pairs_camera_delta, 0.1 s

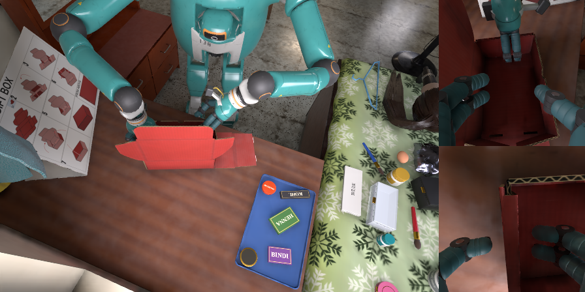R -246 -10 882, 1 50 86, 100 -5 2, 41, tips 0 -30 129, 12 29 131, -12 28 131. L -70 -76 782, -76 36 53, 5 -79 61, 54, tips 0 36 145, 12 -35 147, -12 -35 147. Base. Camera 796, 6 -51 -86

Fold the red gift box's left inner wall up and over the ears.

R: position x=+4 y=-14 z=-23 rotation rx=-0.4 ry=+0.9 rz=-0.5 grip=+24 thumb thumb_x=+0 thumb_y=-12 thumb_z=+13 index index_x=+0 index_y=+13 index_z=+15 middle middle_x=+0 middle_y=+13 middle_z=+15 | L: position x=+24 y=-1 z=-6 rotation rx=-7.9 ry=+11.4 rz=+3.5 grip=-13 thumb thumb_x=+0 thumb_y=-7 thumb_z=-1 index index_x=+0 index_y=+5 index_z=+0 middle middle_x=+0 middle_y=+5 middle_z=+0 | base forward=+0 left=+0 turn_left=+0.0
